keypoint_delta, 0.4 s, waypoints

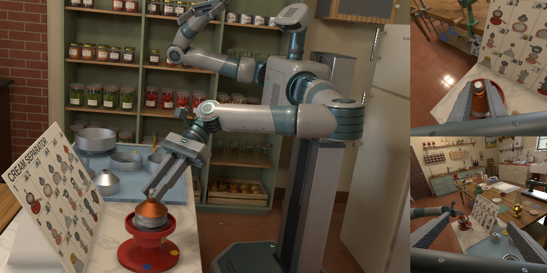R -37 4 1613, -35 33 -88, -86 27 44, 128. L -90 426 918, -50 67 -55, -74 0 67, 27. Base. Camera 601, 3 28 96, 100 -9 0

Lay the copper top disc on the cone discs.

R500500500500500500500500500 L501501500488499511510499490 B500500500
